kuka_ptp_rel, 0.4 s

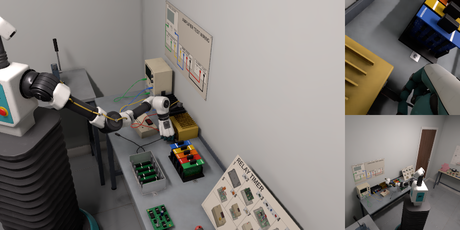R joints 23 40 59 19 -93 124, 392 -614 23, 32 14 -94, -73 -59 -34, 0, tips 17 38 105, 20 49 107, 7 44 69, -10 40 62, -21 39 55. Torso joints 451. Base. Camera -991 -1008 1207, 79 21 -58, 28 -96 3

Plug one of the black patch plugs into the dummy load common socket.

PTP_REL {A1 1.28, A2 -0.23, A3 -1.77, A4 -0.64, A5 0.54, A6 -0.79}
GRIP(0.1)
SET_thumb({thumb_x 1.6, thumb_y 7.4, thumb_z -5.4})
SET_index({index_x 2.0, index_y -7.2, index_z -6.7})
SET_middle({middle_x 0.1, middle_y 0.1, middle_z -2.8})
SET_ring({ring_x 0.1, ring_y -0.1, ring_z -3.0})
SET_little({little_x -0.4, little_y -0.3, little_z -2.3})
